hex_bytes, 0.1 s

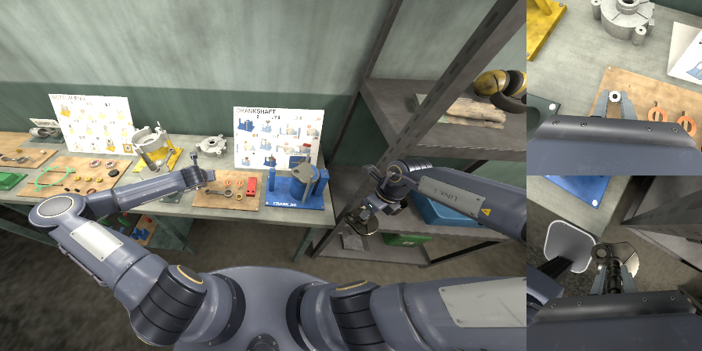R 358 554 278, 0 100 0, 88 -1 48, 23. L -269 652 521, -9 77 63, 99 0 15, 20. Base. Head 4 51. Camera 996, 0 78 63, 100 0 0

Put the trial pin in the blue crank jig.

800800800800800800FFF86380478A800800800FFF800800800800800
